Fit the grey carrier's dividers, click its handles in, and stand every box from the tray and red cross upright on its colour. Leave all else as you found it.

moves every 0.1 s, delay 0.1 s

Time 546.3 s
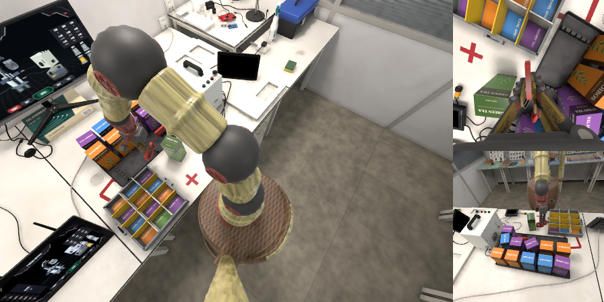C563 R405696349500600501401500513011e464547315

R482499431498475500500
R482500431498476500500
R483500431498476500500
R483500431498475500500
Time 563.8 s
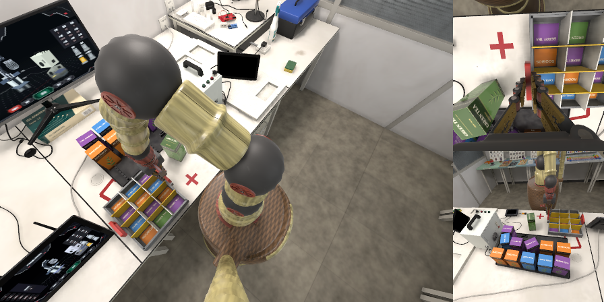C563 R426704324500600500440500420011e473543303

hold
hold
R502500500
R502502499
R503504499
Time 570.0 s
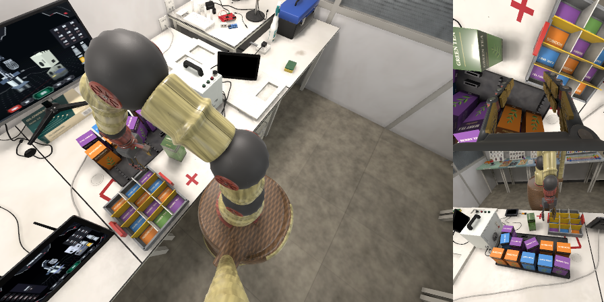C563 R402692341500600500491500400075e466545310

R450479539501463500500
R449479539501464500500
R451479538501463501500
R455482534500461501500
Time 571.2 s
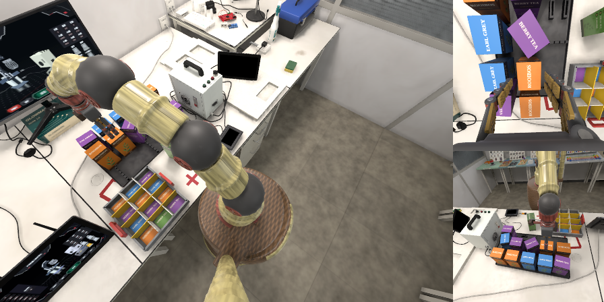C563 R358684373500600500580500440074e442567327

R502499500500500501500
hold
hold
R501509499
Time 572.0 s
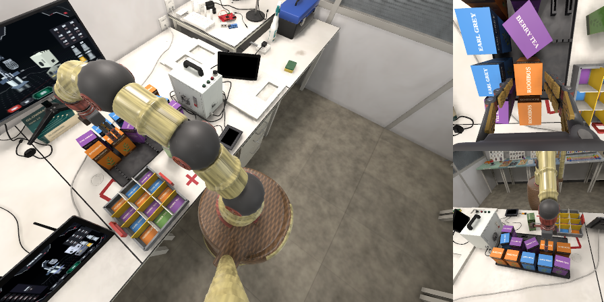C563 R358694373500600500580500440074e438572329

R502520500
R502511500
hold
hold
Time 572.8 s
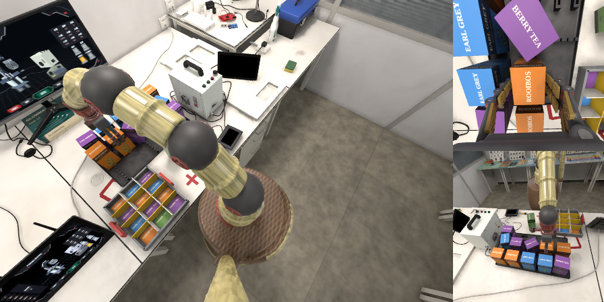C563 R358700373500600500580500440074e437575329

hold
hold
hold
hold
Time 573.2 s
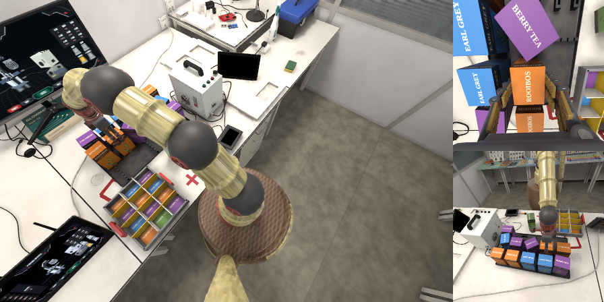C563 R358700373500600500580500440064e437575329

hold
R501484500
R501467500
R501447500
R502436500
R501430501
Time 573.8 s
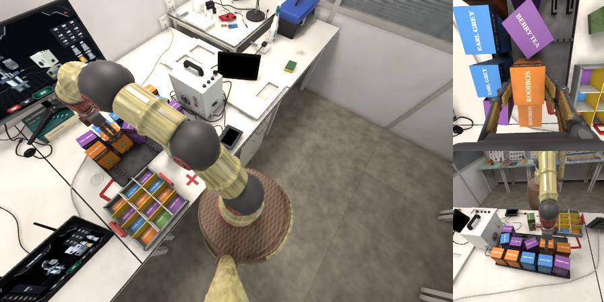C563 R358689372500600500580500440064e440569327

R501430500
R502431496
R502436489
R505458468
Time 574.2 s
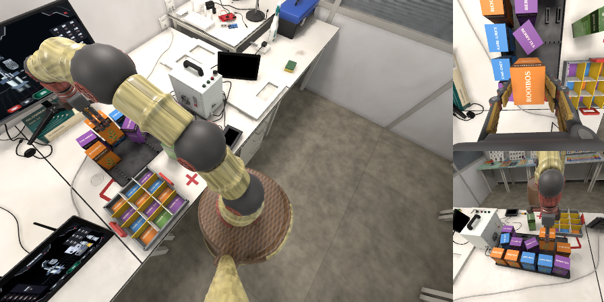C563 R358662372500600500580501440064e446558324

R509485448
R510506435
R510513435
R510517436
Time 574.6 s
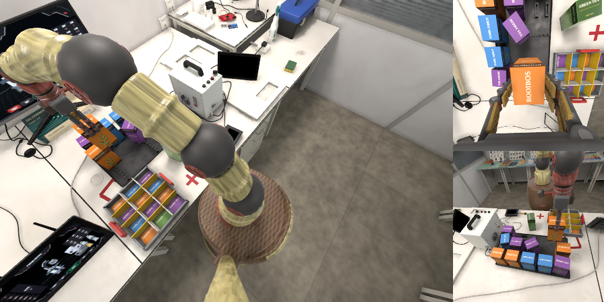C563 R360653354499600501580501440064e452549313

R511518437
R511517436
R511517436
R510517436
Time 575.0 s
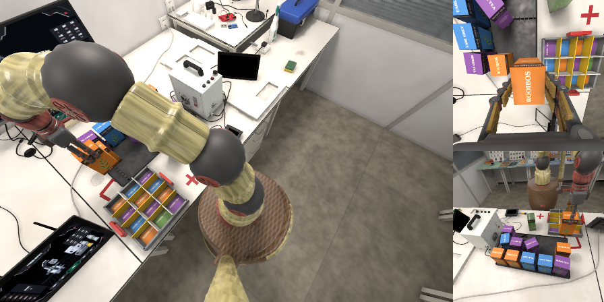C563 R364661328500600501580501440064e456545302

R510518436
R510520439
R509524445
R507526463
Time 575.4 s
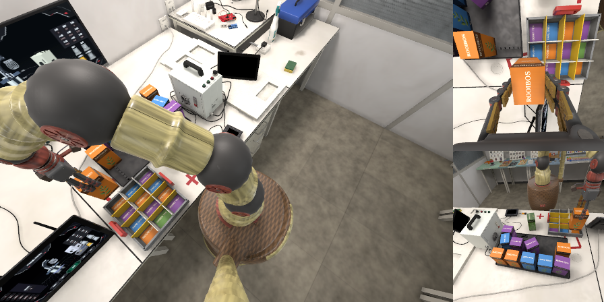C563 R368669302500600501580501440064e457544292

R504524482
R502515496498500500500
hold
hold
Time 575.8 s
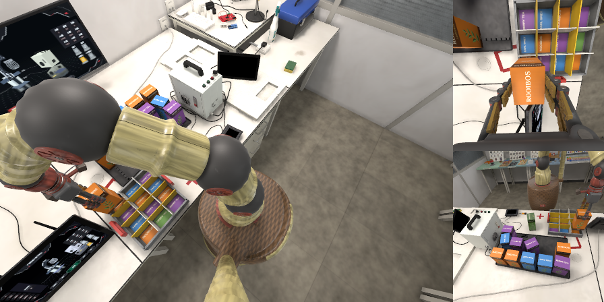C563 R370680292500600500580500440064e454547289

hold
R502498500
hold
R501502501
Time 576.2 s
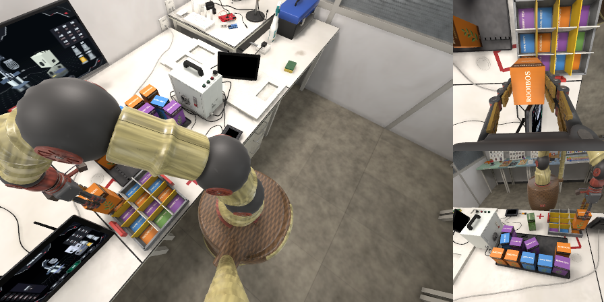C563 R370679292500600500580500440064e454547289

R501507502
R501509503
R500507502
R500505501
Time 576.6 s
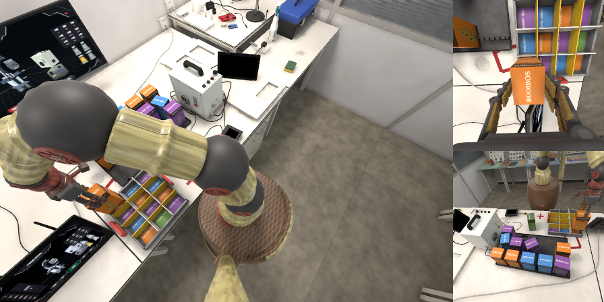C563 R370683293500600500580500440064e452548289

R502505500
R503507500
R505509501
R505510501
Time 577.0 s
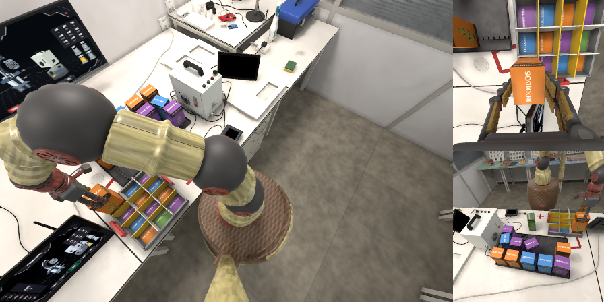C563 R370685293500600500580500440064e451549289

R503510501
R501513500
R500519500
R500521500
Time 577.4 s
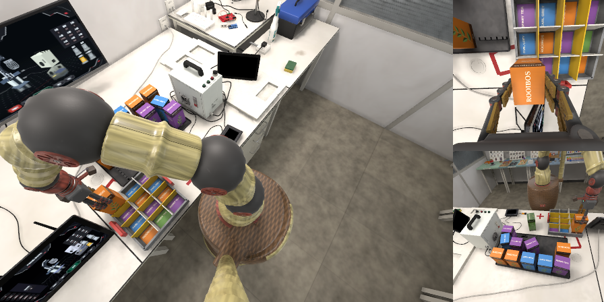C563 R370691293500600500580500440064e449552290

R501518500
R501510500
R501503500
R501500500
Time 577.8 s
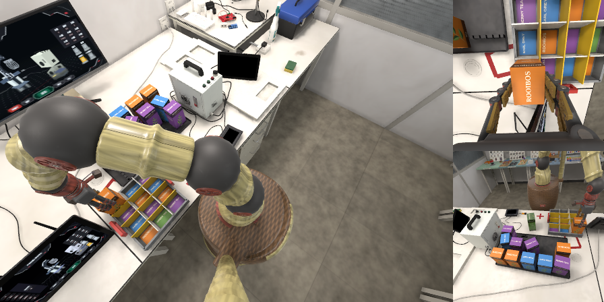C563 R370699293500600500580500440064e445556290

hold
hold
R501499501500500500510
hold
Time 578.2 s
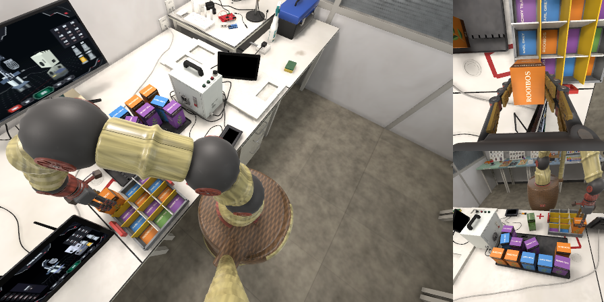C563 R370699293500600500580500440064e445556290

hold
hold
hold
R502498500
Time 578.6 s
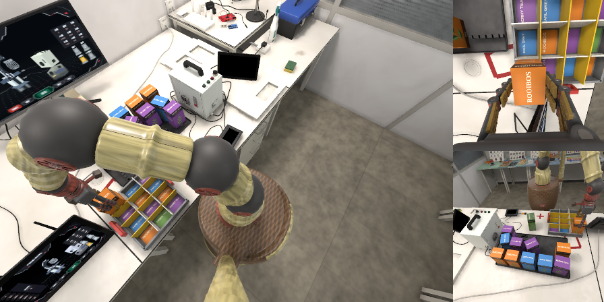C563 R370700293500600500580500440071e445556290

hold
hold
hold
R501483500
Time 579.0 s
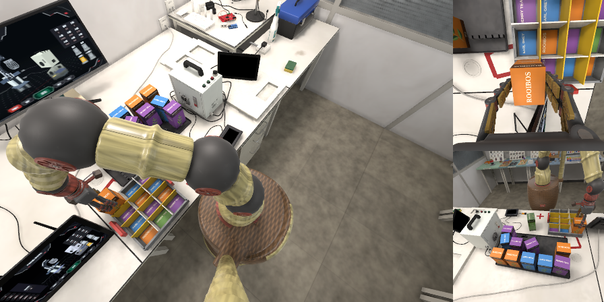C563 R370700293500600500580500440074e445556290

R501467501
R500447504
R499441511
R492448529
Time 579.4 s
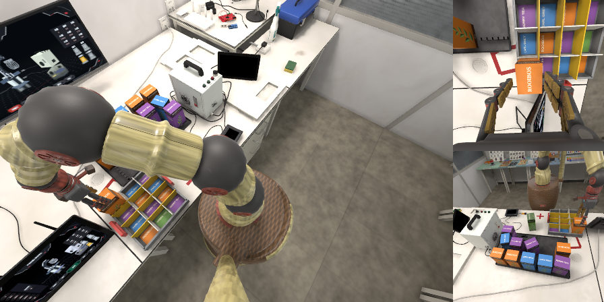C563 R370685294500600500580500440074e450550290

R486465548
R481484561
R479495566
R480500567
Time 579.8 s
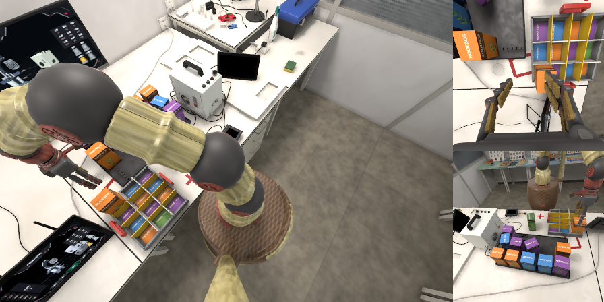C563 R362673316500600499580499440074e450549299

R481500567
R482499566
R482500566
R480500567
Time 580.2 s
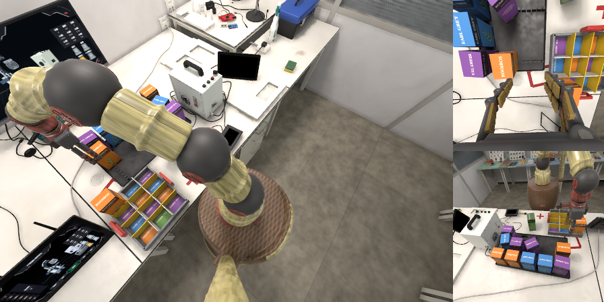C563 R353673343501600499580499440074e443558312

R480501567
R480501567
R481502566
R482504564
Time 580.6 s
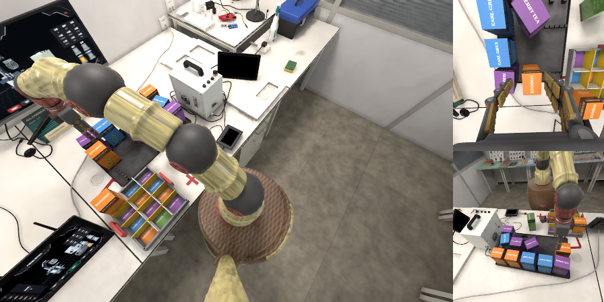C563 R346674366501600499580498440074e437568322

R483508560
R488518543
R495526523
R500520506
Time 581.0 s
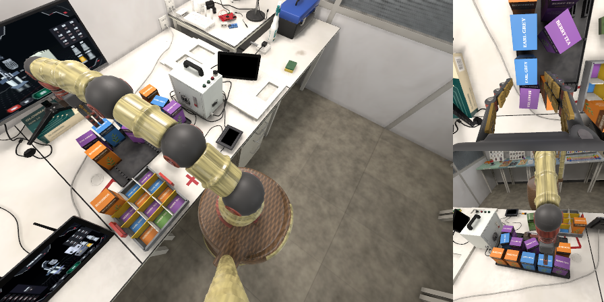C563 R339682387501600498580498440074e429590336

hold
R501498499
hold
R501502500
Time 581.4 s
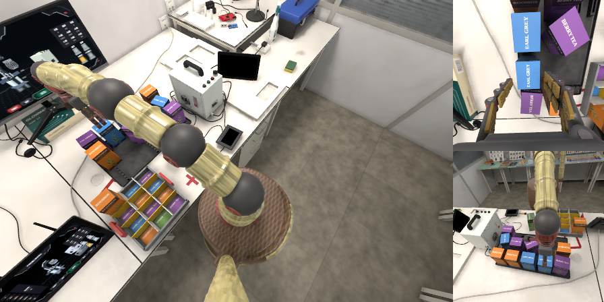C563 R339683387500600499580500440074e428590337

R501508500
R502517500
R502525500
R502528500
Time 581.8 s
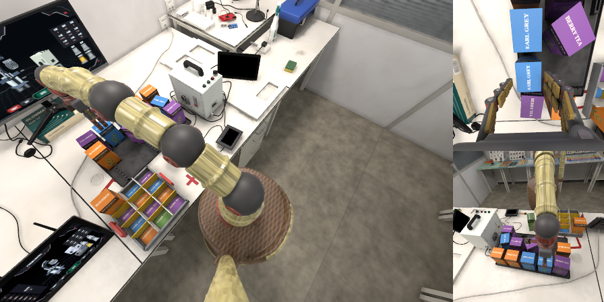C563 R339689387500600499580499440074e428592337

R502526499
R502521499
R502511500
hold
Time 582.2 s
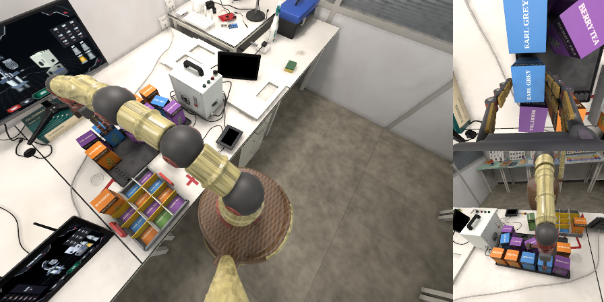C563 R339699387500600499580499440074e427597337

hold
hold
hold
R502499500
R502499500500500500487
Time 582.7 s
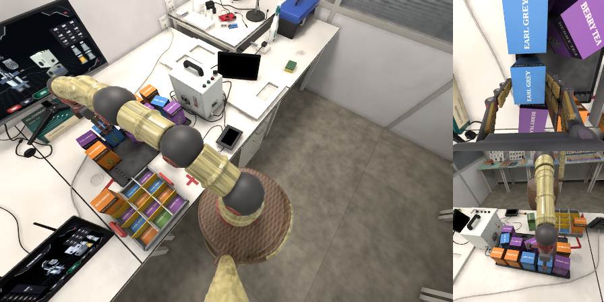C563 R339699387500600500580500440074e426598338

hold
hold
hold
hold
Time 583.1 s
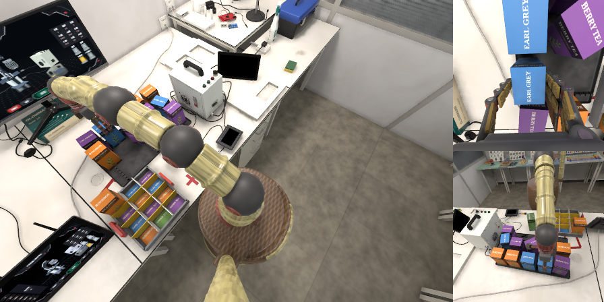C563 R339700387500600500580499440074e426598338

hold
hold
hold
hold
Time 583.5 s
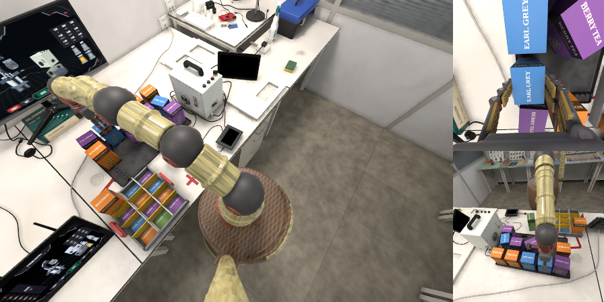C563 R339700387500600500580499440064e426598338

hold
R502483500
R502465500
R501443500
R502432500
R502427500
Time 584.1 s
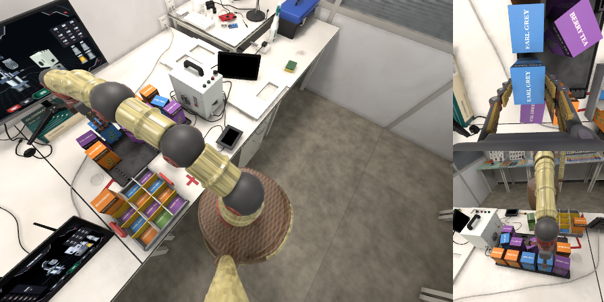C563 R339685387500600500580500440064e429589336

R503428498
R508436488500500500500
R515445476
R523465461
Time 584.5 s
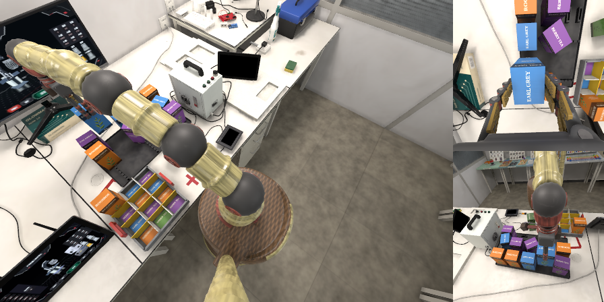C563 R341658384500600500580500440064e434575331

R529483452
R532496446
R534497443
R535497440
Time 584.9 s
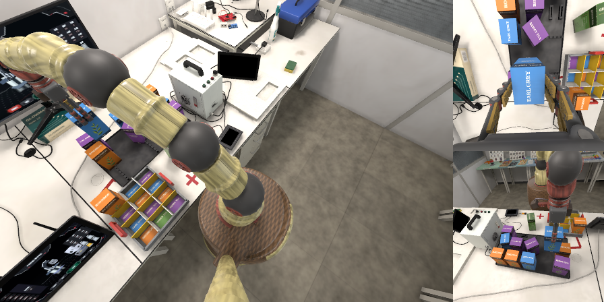C563 R351652365499600501580501440064e446555318

R537497438
R537497438
R537497439
R536497439
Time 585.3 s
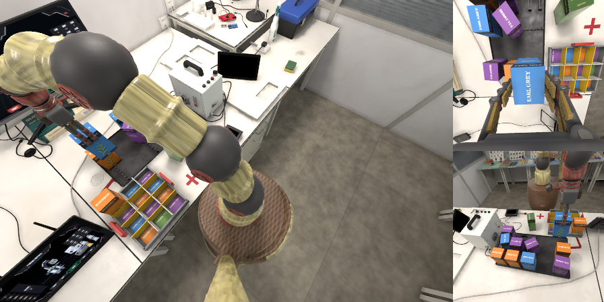C563 R364652343499600501580501440064e457544308

R536498439498500499500
R533506443
R529519450
R520538466
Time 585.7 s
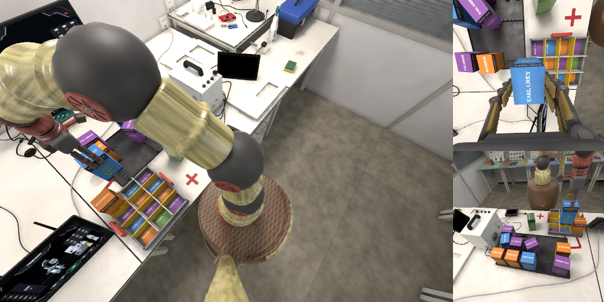C563 R379654317499600500580501440064e471535295

R509554485
R503557498
R501546502
R501525501
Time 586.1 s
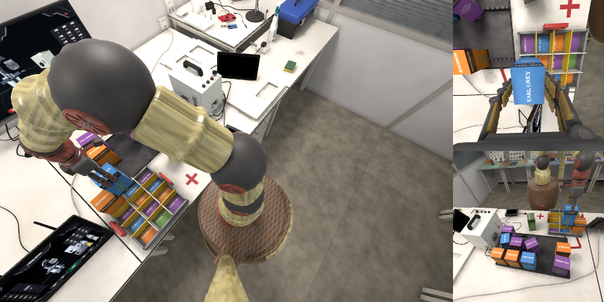C563 R383675311500600500580500440064e464541296

R503508500
hold
R502498500500500500500
hold
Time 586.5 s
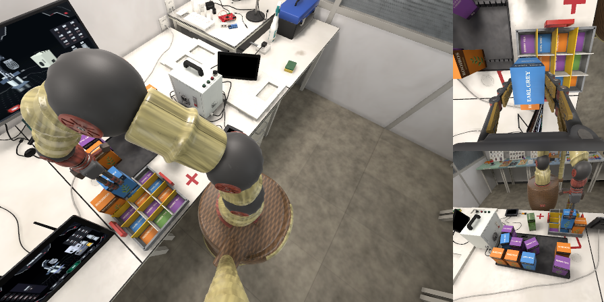C563 R383679310500600499580500440064e463542296

R500502501
R500507501
R501509501
R501507500
